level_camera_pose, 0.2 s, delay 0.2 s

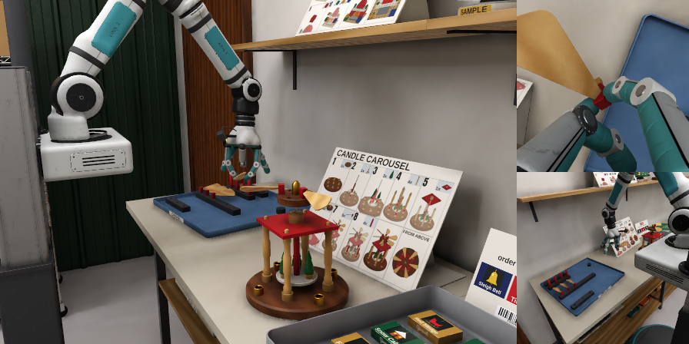R -55 319 1369, -8 99 -14, 5 14 99, 158, tips 0 28 98, 13 -3 146, 69 94 130, -69 95 129, -11 -2 146. Base. Camera 506, -1 22 98, 100 2 0
R486580592492599486505514599158t500500500i500500500m500500500r500500500l500500500 B500500500

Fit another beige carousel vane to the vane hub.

R493573573496599486559514580158i494501497r501500501l506501497
